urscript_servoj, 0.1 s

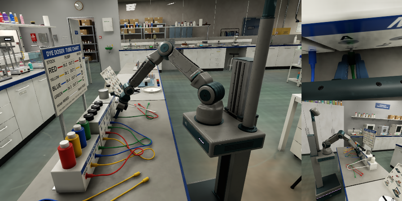R joints 62 52 36 100 -57 16 21, 584 -335 58, 45 -10 -89, -22 -98 0, 14. Torso joints 553. Base. Camera 581 835 599, -20 -91 -35, -97 22 -3
servoj([1.0786, 0.9032, 0.6209, 1.7441, -0.9885, 0.2824, 0.3716])
rq_move(223)
set_torso([0.553])
set_base([0.000, 0.000, 0.0000])

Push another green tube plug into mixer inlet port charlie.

servoj([1.0741, 0.9308, 0.6399, 1.6988, -0.9783, 0.3139, 0.3469])
rq_move(255)
set_base([0.000, 0.000, 0.0003])
